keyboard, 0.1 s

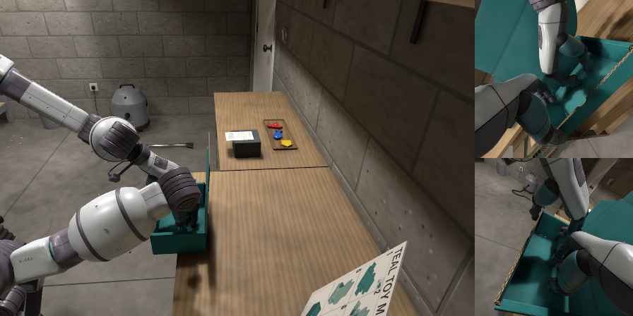R -146 684 739, -3 100 -2, 11 2 99, 26, tips 21 35 153, 30 81 155, 6 82 155. L -208 642 849, -3 94 35, -100 -4 1, 75, tips 21 -10 154, 30 -105 155, 6 -106 154. Base. Camera 1568, 1 51 86, 100 -1 0

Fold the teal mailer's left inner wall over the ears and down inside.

R> z7 L> a1 f4 s2 i1 q1 l1 x3
